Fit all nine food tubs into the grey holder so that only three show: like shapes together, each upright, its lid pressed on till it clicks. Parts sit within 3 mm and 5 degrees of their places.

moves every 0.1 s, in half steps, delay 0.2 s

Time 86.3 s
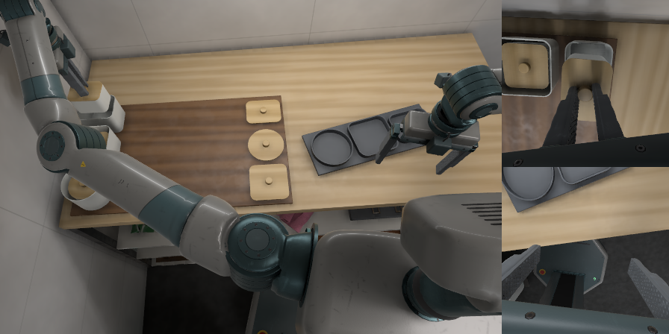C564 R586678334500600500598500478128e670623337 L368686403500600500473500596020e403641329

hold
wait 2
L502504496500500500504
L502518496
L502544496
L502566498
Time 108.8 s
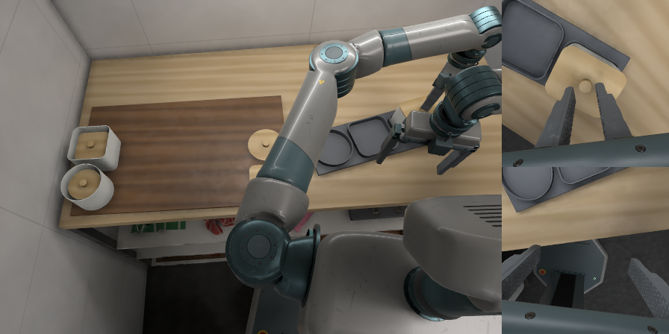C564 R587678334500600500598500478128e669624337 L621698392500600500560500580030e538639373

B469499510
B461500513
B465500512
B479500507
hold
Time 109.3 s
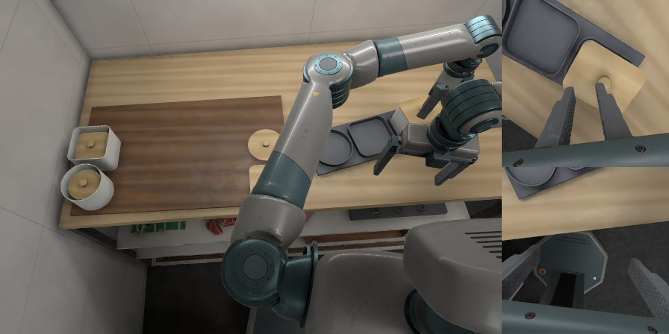C564 R581678321500600500598500481128e663623327 L614697381500600500557500582030e530639359

hold
hold
hold
hold
hold
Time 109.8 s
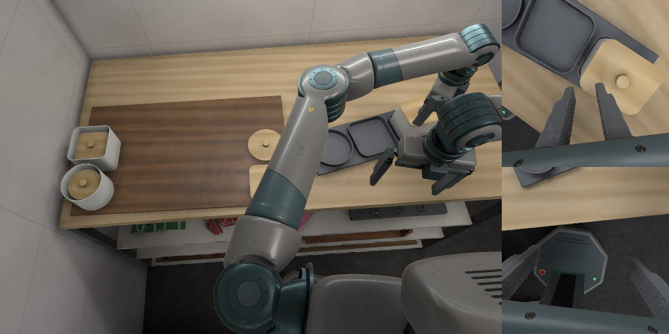C564 R581679321500600499598500481128e663624326 L613699381500600499557501582030e530639357

hold
hold
hold
hold
hold
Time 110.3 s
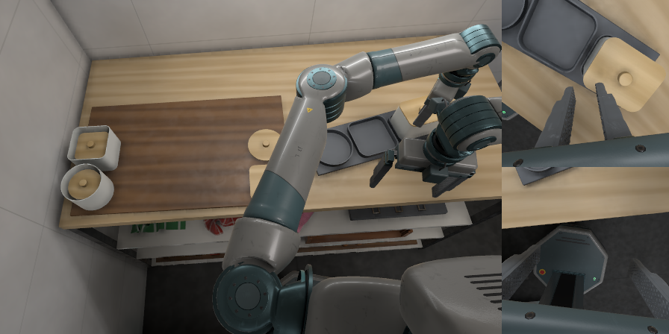C564 R580678319500600500598500481128e663624326 L612698379500600500557500582030e530639357

hold
L488494497
L476492498
L448492499
L420496498
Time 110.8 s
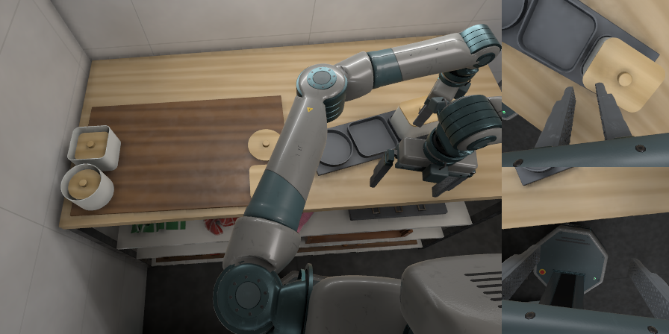C564 R580678319500600500598500481128e663624326 L611698379500600500557500582030e529639358

L392504497
L374512495
L362518494e365518524
L358522495
L358522495
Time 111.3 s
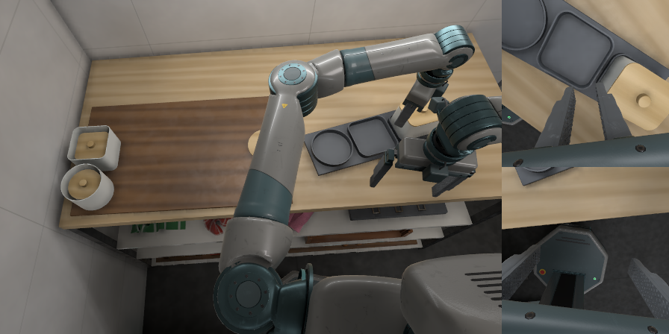C564 R580678319500600500598500481128e663624326 L594698379501600501557499582030e507642363

L358524493
L358526493
L360528494498500502508
L360528496
L362530496e372516473
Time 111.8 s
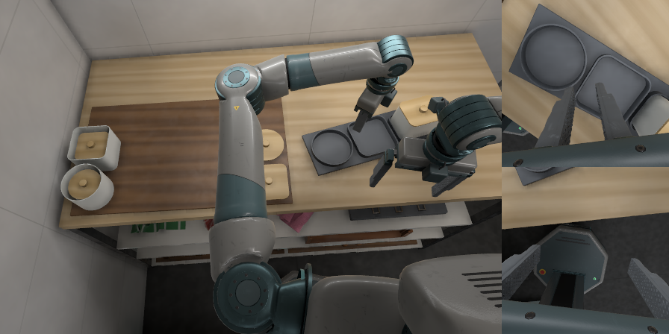C564 R580678319500600500598500481128e663624326 L565704379501600501557499582030e479647363

L360532496
L362532494
L362534494
L364536494
L364536496
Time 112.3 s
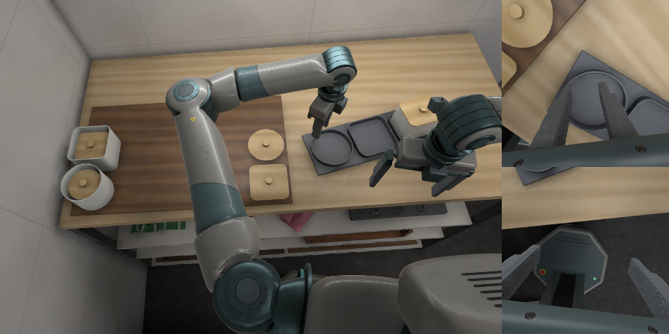C564 R580678319500600500598500481128e663624326 L537710378500600500557500582038e452650356

L368538494
L380540496e406512440
L396538495e421508446
L426534496
L452528497
